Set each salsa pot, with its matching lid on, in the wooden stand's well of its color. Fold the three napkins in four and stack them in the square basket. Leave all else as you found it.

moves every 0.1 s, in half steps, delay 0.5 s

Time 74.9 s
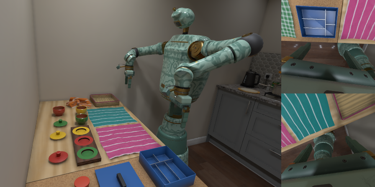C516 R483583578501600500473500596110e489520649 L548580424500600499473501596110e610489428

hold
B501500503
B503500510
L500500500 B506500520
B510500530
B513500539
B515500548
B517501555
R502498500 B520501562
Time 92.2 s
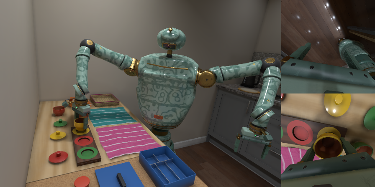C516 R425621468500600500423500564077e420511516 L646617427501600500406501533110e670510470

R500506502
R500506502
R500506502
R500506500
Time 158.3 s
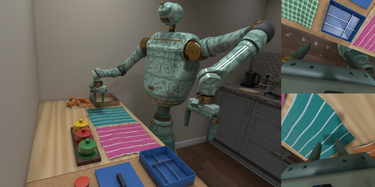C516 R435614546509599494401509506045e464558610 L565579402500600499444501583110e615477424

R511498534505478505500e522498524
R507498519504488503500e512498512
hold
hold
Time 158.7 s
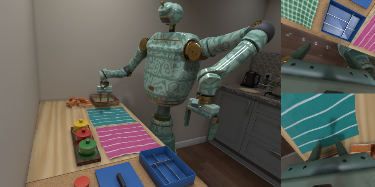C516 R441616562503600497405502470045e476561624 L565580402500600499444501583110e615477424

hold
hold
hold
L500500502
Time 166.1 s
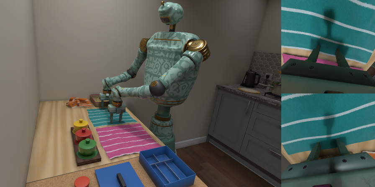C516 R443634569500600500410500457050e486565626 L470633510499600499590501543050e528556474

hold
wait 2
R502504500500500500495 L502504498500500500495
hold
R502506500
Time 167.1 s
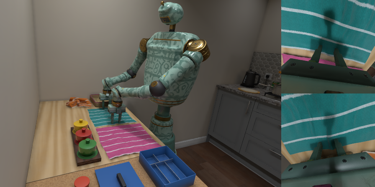C516 R443634569500600500410500457039e486565626 L470633510499600500590501544039e528556473

L502504498
R500506500500500500495 L502504498500500500495
hold
R500504502
L500506498
R500504500500500500494 L500506498500500498495
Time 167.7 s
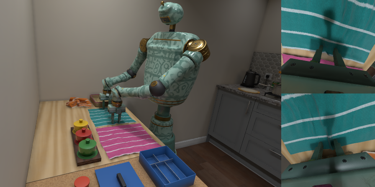C516 R444634569500600500410500456035e486565626 L470633510500600500590500544034e528556474

hold
L502504498500500500500
hold
R502506502500500500496 L502506498500500500495
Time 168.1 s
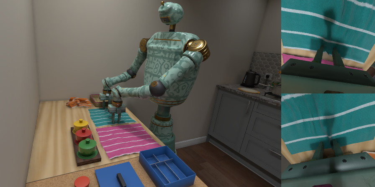C516 R443634569500600500410500456030e486565626 L470633510499600500590501544029e528556473

R502504502
hold
hold
R500506502500500500494 L500504498500500498495
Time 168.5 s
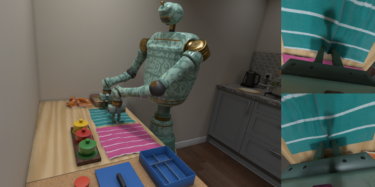C516 R443634569500600500410500456024e486565625 L470633510499600500590501544024e528556473

hold
R500506502
R500504502
R500504502500500500495 L502506500500500500495
hold
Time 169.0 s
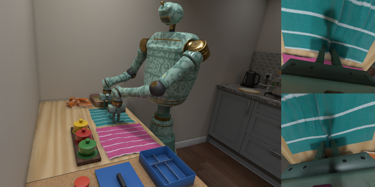C516 R443634569500600500410500456020e486565626 L470633510499600500590501543020e528556473

hold
R500504500 L502504498
R500506500500500500497 L502504498500500500497
hold
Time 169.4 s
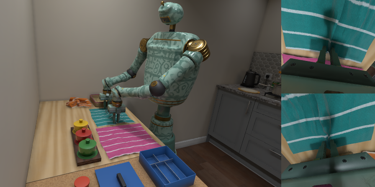C516 R444633569500600500410500456014e486565626 L470633510500600500590500543015e528556474

R500504502500500500505 L500506500500498498503
hold
R500504502500500500495 L500506498500500500495
hold
L502504498
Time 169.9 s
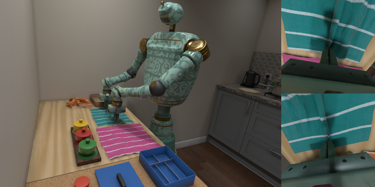C516 R443634569500600500410500456003e486565626 L470633510499600500590501543004e528556473

hold
R502506500
L502506498
R500504502
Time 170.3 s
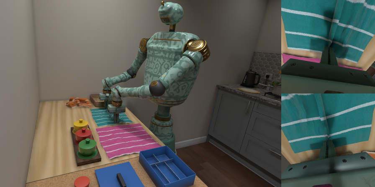C516 R443634569500600500410500456002e486565626 L470633510500600500590501544002e528556474

hold
hold
hold
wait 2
R500496500 L502496498
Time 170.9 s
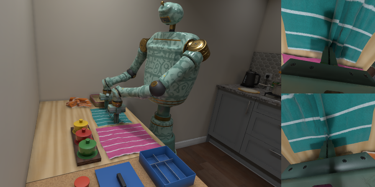C516 R443634569500600500410500456002e486565626 L470633510499600500590501544002e528556474

R502488500 L502488498
R500476502 L500476498
R500466502 L500466500
R500464500 L500464500
R500466500 L500466498
R500464500 L502466498
R502464500 L502464500
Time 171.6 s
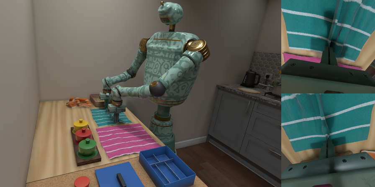C516 R444632569500600500410500456002e486564626 L470632510500600500590501544002e528556473

R502466500 L500464500
R500466500 L500466500
R500466500e491494505 L500466498
R500464500 L500466498
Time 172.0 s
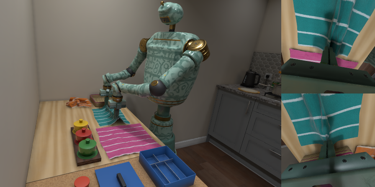C516 R443624569500600500410500456002e484562629 L470624509499600500590501544002e528554469

R500464500 L500466500
R498466500 L498464500
R496466499 L496466497
R494466497 L495466495
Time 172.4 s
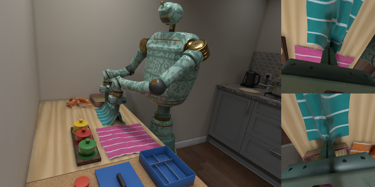C516 R443616569500600500410500456002e481560631 L470616510499600500590501544002e527552467

R489468494 L489468494
R485470493 L485470491
R481472493 L481472491
R477476490e482496485 L478478488
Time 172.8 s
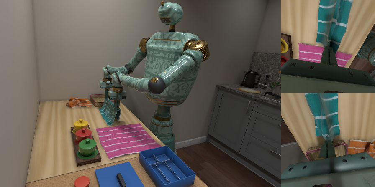C516 R443610569500600500410500456002e478557632 L470609509499600500590501544002e526550464

R474480488 L476480488
R472484485 L474484486
R472486485 L472486485
R472486487500502502500 L470488485
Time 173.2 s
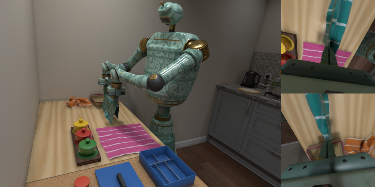C516 R440602568500600500410500456002e474554632 L467602508499600500590501544002e523546463

R472488487 L470490487
R470490485 L472490485
R470490485 L472488485
R470488485 L470488485
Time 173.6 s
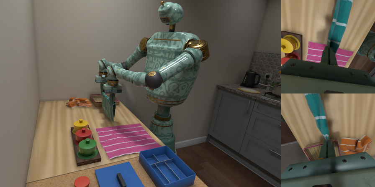C516 R435598565501600500410501456002e469553628 L461598505500600500590500544002e520542464

R472488487e484502473 L470490485
R472488487 L472490487
R472490487 L474490488
R476490488 L476490488
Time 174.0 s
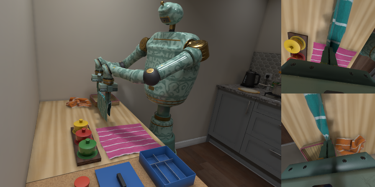C516 R428596562500600500410500457002e465552624 L454595502500600500590500544002e517539466

R481492491 L482492489
R489494494 L489494494
L494498497
R500500500
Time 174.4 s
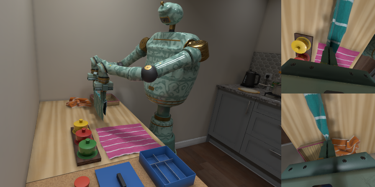C516 R421593558500600500410500457002e461552618 L448593499500600500590500544002e514536469

R500500500
hold
hold
hold
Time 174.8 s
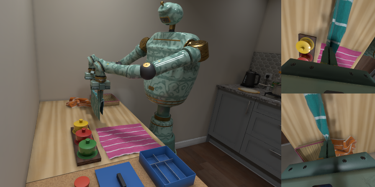C516 R418592557500600500410500457002e459551615 L444592497500600500590500544002e512533472

hold
hold
hold
R508504503 L508504503
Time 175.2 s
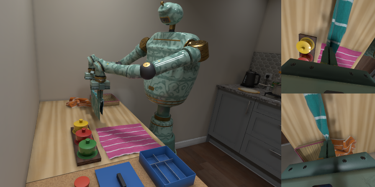C516 R418592556500600500410500457002e459551615 L444592497500600500590501544002e512533472

R515512507500500502500 L513510506500500502500
R521518510 L521518510
R524522512499498504500 L526522512500502502500
R526524512 L526524514497502504500
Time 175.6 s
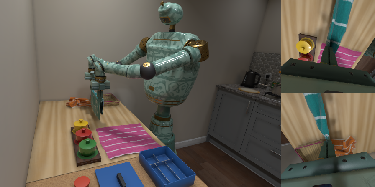C516 R418592556500600500410500457002e459551615 L444592497500600500590501544002e512533472

R527522511497500504500e530518517 L526524512
R527524511 L526524514500500502500
R528524513499500504500 L526524512500500502500
R528524513499500504500 L526524512497500504500
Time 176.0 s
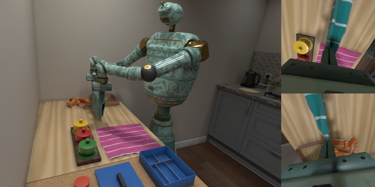C516 R420594558499600500410499457002e461553617 L446594498499600500590502544002e514535470

R526524512497500506500 L528524513497500506500
R526524512497500506500 L526524512499500506500
R526524512497500506500 L526524514499500504500
R526524512497500506500 L526524512497500504500
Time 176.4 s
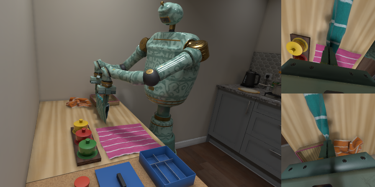C516 R426600560496600498410496457002e467556621 L452600501496600498590504543002e517541468

R526524512e536510518 L526524512497500506500
R526526512499500504500 L526524512497500506500
R526526512499500506500 L526524512497500506500
R524524512497500508500 L524526512497500506500
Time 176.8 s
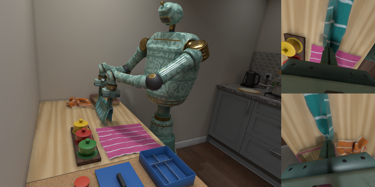C516 R432605563493600497410492457002e473558626 L458605504493600497590508543002e521545466

R524524512497500506500 L524526512497500506500
R524526512497500506500 L525526510497500506500
R524526512497500506500 L525526510497500504500
R524524512497500506500 L524524512497500504500
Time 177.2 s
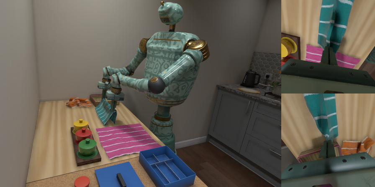C516 R438612566489599495411488457002e481560630 L464611507488599495589513543002e525550465

R524526512497500506500 L524524512497500506500
R524526512497500506500 L524526512497500506500
R525526510497500506500 L526526512497500506500
R525526510 L527526511499500506500
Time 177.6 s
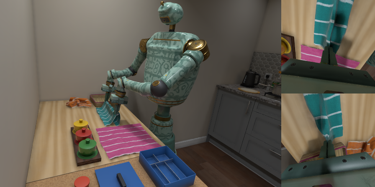C516 R443617568484598493411483457002e488560634 L469617510484599493589517543002e529554465

R524526512499500504500e531502509 L525526510499500504500
R524524512499500504500 L522524512497500504500
R522522512499500504500 L520522511
R517516509 L515516509500500502500
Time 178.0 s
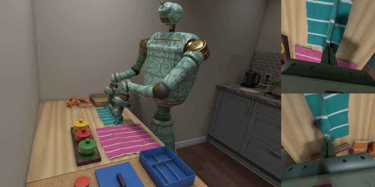C516 R449623571480598491412478458002e494560638 L475623513481598491588521542002e533557465

R510510504500500502500 L512510504500500502500
hold
L502502500
R500500502
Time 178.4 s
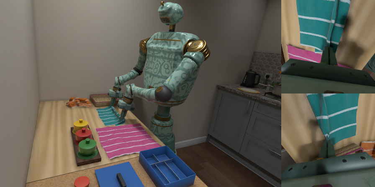C516 R454629574478597490413476458002e500560640 L480629515478597489587525542002e536561466

hold
hold
Re524510492
Re544522481
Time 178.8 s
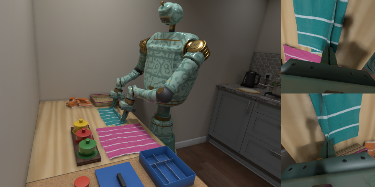C516 R456631574477597490413474458002e502559641 L482631516477597489587525542002e538562467

Re551526476
R502500500e540520478
Re522510489
hold
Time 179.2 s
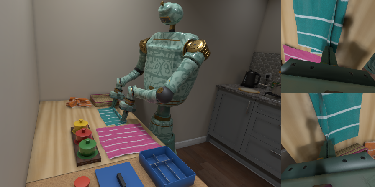C516 R456631574477597489413474458002e502559641 L482631516477597489587525542002e538562467

hold
hold
R502490500500500498500 L502490500500500498500
R502480500501500496500 L502480500501500496500
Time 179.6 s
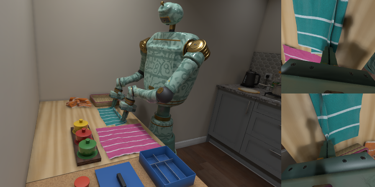C516 R456631574477597489413475458002e511564637 L482631516477597489587525542002e538562467

R502470502503500494500 L502470502503500494500
R504462503503500492500 L504462503503500492500
R504460503504500490500 L504460501504500490500
R502460502506500491500 L504460503504500490500e486484489
R504460503506500491500 L504460503504500490500
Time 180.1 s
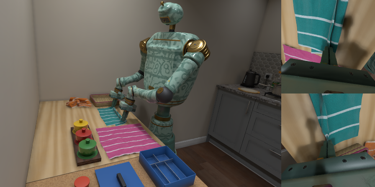C516 R456630575477597490413475458002e512564637 L482630516477597489587525542002e538562467

R504460503504500490500 L504460503504500490500
R504460503504500490500 L506460503504500490500
R506462503504500490500e480498497 L506460503504500490500
R508460503503500492500e482496499 L508460503503500492500
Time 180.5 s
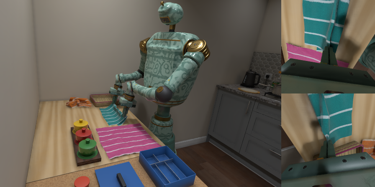C516 R456623575483598491412481457002e509564637 L482623516483598492589519542002e537560465

R508460503503500494500e479492505 L508462503503500494500
R509462506503500494500e474490508 L510462504503500494500
R509462506503500494500 L510462504501500494500
R510462504503500494500 L510460504501500494500
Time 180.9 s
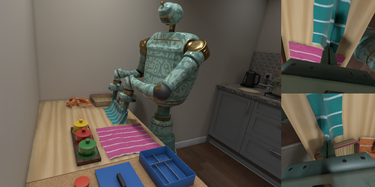C516 R457614576489599495411488457002e505563637 L483614517489599495589512543002e533557463

R510462504503500494500 L511462506503500494500
R512464504503500494500 L509464506503500494500
R510468504 L510466504
R506476503501500496500e478480509 L508474503501500496500
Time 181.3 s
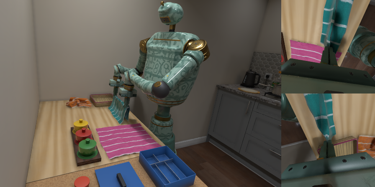C516 R459606576494600497410493456002e501562638 L484606518494600497590507543002e531554461

R504482503e485488506 L504484501
Re491494503 L502492500
hold
hold
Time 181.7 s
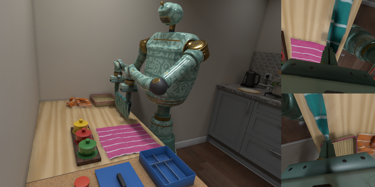C516 R461597577498600499410498456002e493556642 L487597519498600499590502543002e527549460

hold
hold
hold
hold
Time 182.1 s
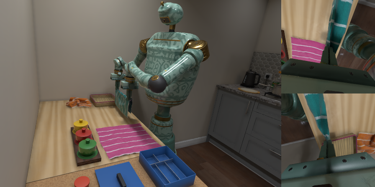C516 R462593578500600499410499457002e489553644 L488593519500600499590501544002e525546459

hold
R496504497 L494506497
R489512494 L489512494502500500500
R481518491502500498500 L481518491
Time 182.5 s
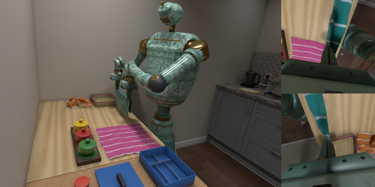C516 R462593578500600499410499456002e489553643 L488593519500600499590501544002e525546459

R478522488 L477524490
R476524488e505524472 L475524490
R476524488 L476524488
R476524488 L476524488
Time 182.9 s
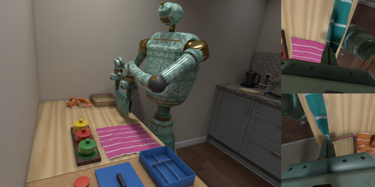C516 R461594578500600499410499456002e489554643 L487594519500600499590501544002e526547459

R476524486 L476526488500500500500
R476526488 L475526490
R476524488 L475526490
R478524488 L478524488
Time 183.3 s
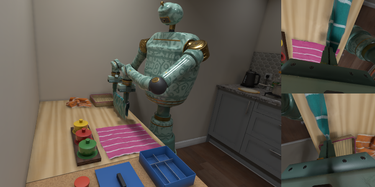C516 R457598575501600500410501456002e488558638 L482598517500600500590500544002e527549460

R478524488e503518472 L478524488
R478526488e503518472 L476526488
R475526490e498514473 L476526488
R475524490e496512475 L477526490
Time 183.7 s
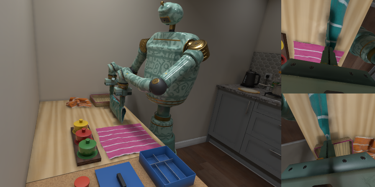C516 R451604572501600500410501456002e488562633 L477604514500600500590500543002e527551463

R476524488 L478526488
R478526488 L478526488
R478526488 L477526490
R480526489 L478526488
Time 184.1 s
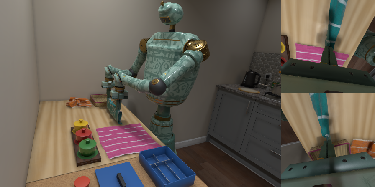C516 R446610570501600500410501456002e488565627 L472610512500600500590500543002e527552466

R477526490 L478526488
R477526490 L478526488
R478526488 L477526490
R478526488 L477526490
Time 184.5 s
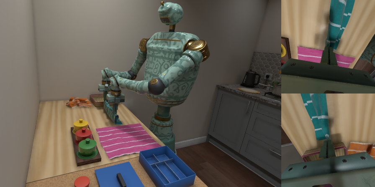C516 R440616567501600500410501456002e487568622 L466616509500600500590500543002e526552469

R477526490 L477526490
R479524490 L479526490
R481522491 L481522491
R487516494 L487516492
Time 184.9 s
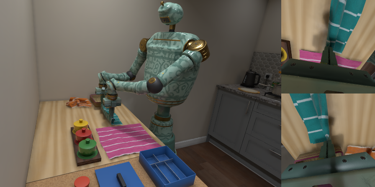C516 R435622565501600500410501456002e485569617 L461622507500600500590499543002e523551474

R493510495 L491510494
R496504497
L500500500
hold
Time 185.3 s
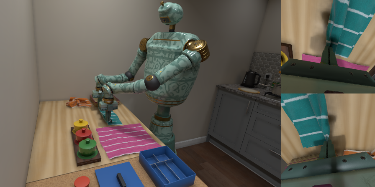C516 R430628563501600500410501456002e482569613 L456628505500600500590500543002e520549481

hold
R496498499500500500510 L496500499500500502510
R492498497500500500516 L492498497499500506516
R493498495 L492498497497500508500
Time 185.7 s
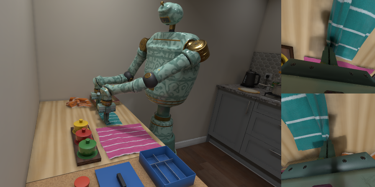C516 R428631561500600500410500456002e481569610 L454631503500600500590500543002e518547485

R493498495500502500509 L493498495497500508509
R492496497 L493498495497500508500
R492496497500500500509 L490498496497500508509
R493498495 L492498497497500508500
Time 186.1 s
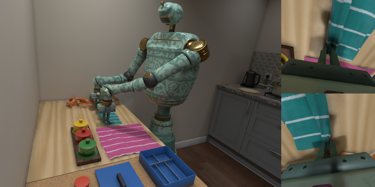C516 R428631561500600500410500456018e481569610 L453631503499600500590501543018e518548485

R493498495 L492496497497500508500
hold
hold
hold
